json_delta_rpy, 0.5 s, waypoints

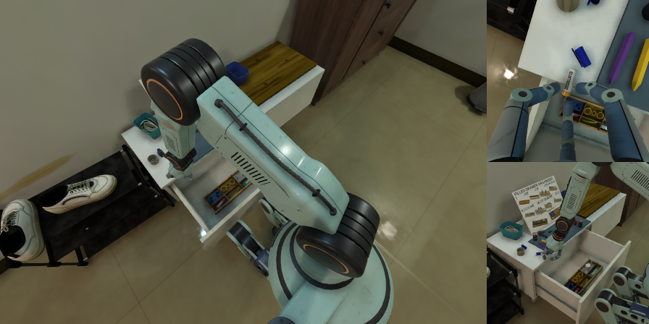R 517 136 279, 33 12 -94, -15 -97 -18, 29, tips 0 -22 147, 19 12 147, -20 11 147. Base. Camera 71 166 1048, 34 -32 -89, -68 -73 0

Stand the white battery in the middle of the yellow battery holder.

{"arm": {"position": {"x": -21.4, "y": 3.7, "z": -6.3}, "rotation": {"roll": 8.6, "pitch": -20.4, "yaw": -16.1}, "thumb": {"thumb_x": 0.0, "thumb_y": -0.1, "thumb_z": 0.0}, "index": {"index_x": -0.2, "index_y": 0.0, "index_z": 0.0}, "middle": {"middle_x": -0.5, "middle_y": 0.3, "middle_z": -0.1}}, "base": {"forward": -0.1, "left": 0.1, "turn_left": 0.0}}
